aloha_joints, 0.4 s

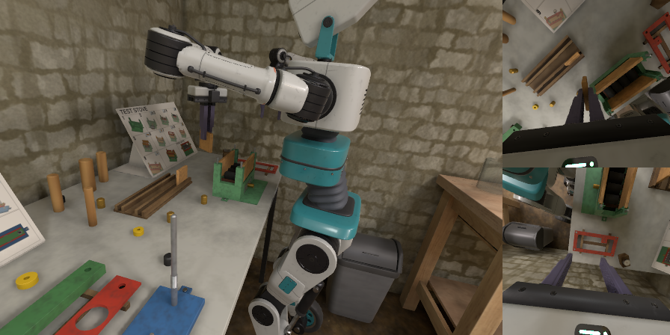R joints 134 66 -111 129 -64 95 -42, 320 -265 272, 0 0 -100, 98 21 0, 68. L joints 103 34 -90 109 -78 93 55, 410 114 221, 1 0 -100, -34 -94 0, 11. Torso joints 375. Base. Camera -88 821 430, 38 -86 -34, -90 -43 10
[1.796, 0.593, -1.577, 1.897, -1.362, 1.622, 0.957, 0.08, 2.347, 1.146, -1.938, 2.243, -1.115, 1.658, -0.726, 0.53, 0.375, 0.000, 0.000, 0.000]

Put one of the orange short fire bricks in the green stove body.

[1.855, 0.609, -1.563, 2.056, -1.288, 1.610, 1.396, 0.00, 2.349, 1.144, -1.937, 2.242, -1.113, 1.660, -0.726, 0.53, 0.375, 0.000, 0.000, 0.000]
